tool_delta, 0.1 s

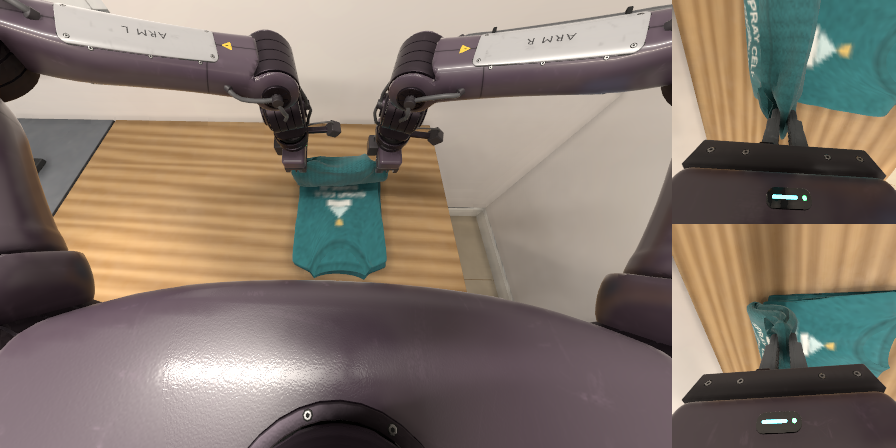R 116 468 399, 0 97 24, -1 24 -97, 13. L -89 468 400, 1 97 24, -1 24 -97, 11. Base. Camera 669, 0 90 44, 100 0 0

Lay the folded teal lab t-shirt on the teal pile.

R500519510499500501496 L500518510499500500498 B500500500
